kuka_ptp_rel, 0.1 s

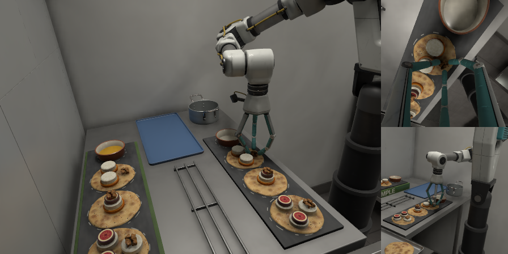R joints 46 52 -71 122 -121 90 69, 327 -150 35, 0 0 -100, -100 4 0, 26, tips 0 -20 199, 17 9 199, -17 10 199. Torso joints 531. Base. Camera 757 447 499, -30 -84 -45, -93 37 -7

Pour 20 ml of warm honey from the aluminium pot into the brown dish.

PTP_REL {A1 0.59, A2 -0.02, A3 0.24, A4 0.43, A5 0.67, A6 0.62, A7 0.29}
GRIP(34.4)
SET_thumb({thumb_x 0.0, thumb_y -3.8, thumb_z 0.0})
SET_index({index_x 2.7, index_y 2.4, index_z -0.1})
SET_middle({middle_x -1.7, middle_y 1.2, middle_z 0.0})
